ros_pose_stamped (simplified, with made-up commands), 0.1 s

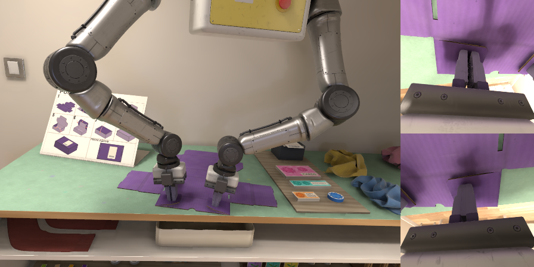R -81 64 22, 5 14 -99, -34 -93 -15, 0. L -32 195 22, -5 -14 -99, -34 -93 15, 5. Base. Camera -795 321 466, 93 -25 -29, -24 -97 7
right_pose: {position: {x: -0.0812, y: 0.0639, z: 0.0216}, orientation: {x: -0.982, y: 0.172, z: -0.013, w: 0.072}}
right_gripper: {position: 0.0000}
left_pose: {position: {x: -0.0316, y: 0.1948, z: 0.0216}, orientation: {x: 0.982, y: -0.173, z: -0.013, w: 0.073}}
left_gripper: {position: 0.0047}
base: {forward: 0.0000, left: 0.0000, turn_left: 0.000}

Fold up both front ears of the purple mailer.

right_pose: {position: {x: -0.0812, y: 0.0638, z: 0.0214}, orientation: {x: -0.982, y: 0.172, z: -0.014, w: 0.073}}
right_gripper: {position: 0.0003}
left_pose: {position: {x: -0.0313, y: 0.1952, z: 0.0210}, orientation: {x: 0.982, y: -0.173, z: -0.013, w: 0.074}}
left_gripper: {position: 0.0050}
base: {forward: 0.0001, left: 0.0001, turn_left: 0.000}
